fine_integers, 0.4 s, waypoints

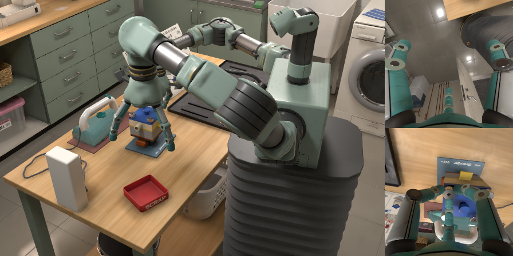R 541 -225 160, 0 0 -100, 55 83 0, 20, tips 0 -18 146, 15 9 146, -15 9 146. L 347 356 476, 0 0 -100, 0 -100 0, 142, tips 0 82 147, 71 -41 147, -71 -41 147. Base. Camera 12 1121 1060, 23 -79 -57, -96 -28 0
54116,-22546,16034,-9050,-30049,17,1977,0,-1811,14632,1528,930,14603,-1511,913,14595,34732,35563,47636,31402,0,-27,14210,0,8199,14658,7109,-4104,14653,-7107,-4104,14654,0,0,0

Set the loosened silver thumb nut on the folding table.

54124,-22501,16117,5115,-30953,50,574,0,-700,14121,300,165,13949,-292,112,13903,34692,35626,47633,31402,2,-9,14210,0,8199,14658,7109,-4103,14653,-7108,-4103,14654,2,21,1
